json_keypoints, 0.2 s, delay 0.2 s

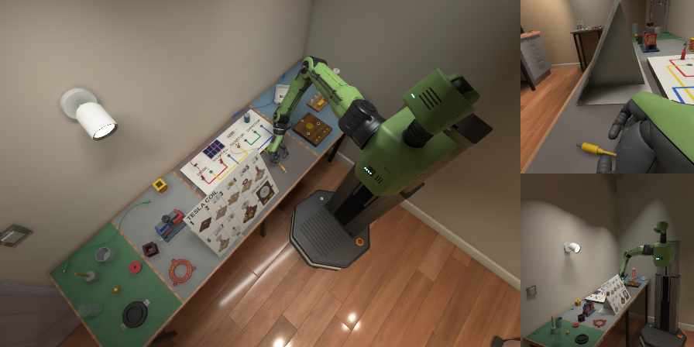R 179 -379 30, -5 63 -78, 100 4 -3, 14, tips 18 26 106, 17 67 108, 7 43 74, -10 41 66. Base. Camera 664 82 1238, -26 -35 -90, -81 59 1
{"arm": {"points": [185.4, -454.5, 123.4, 162.2, -380.1, 30.6, 196.0, -378.6, 29.5], "thumb": [17.5, 26.4, 106.4], "index": [17.3, 67.3, 107.7], "middle": [6.6, 43.3, 74.1], "ring": [-9.9, 40.5, 65.9]}, "base": [0.0, 0.0, 0.000]}

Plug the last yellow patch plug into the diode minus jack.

{"arm": {"points": [186.4, -445.7, 120.0, 164.5, -372.9, 25.5, 198.4, -372.1, 24.5], "thumb": [17.5, 27.0, 106.8], "index": [17.0, 68.0, 107.1], "middle": [6.7, 43.3, 74.3], "ring": [-9.9, 40.5, 65.6]}, "base": [-0.1, 0.0, 0.000]}
